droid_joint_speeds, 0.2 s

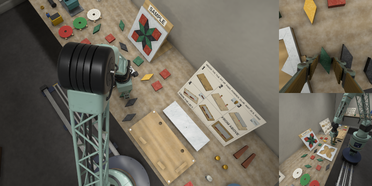R joints 47 31 128 0 21 66, 431 -428 34, 0 0 -100, -92 39 0, 50. Torso joints 55. Base. Camera 23 -239 1272, 27 -19 -94, -61 -79 -1

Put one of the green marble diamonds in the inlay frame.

[0.00, 0.00, 0.00, -0.01, 0.02, 0.01, 0.84, 0.000, 0.000, 0.000, 0.00]
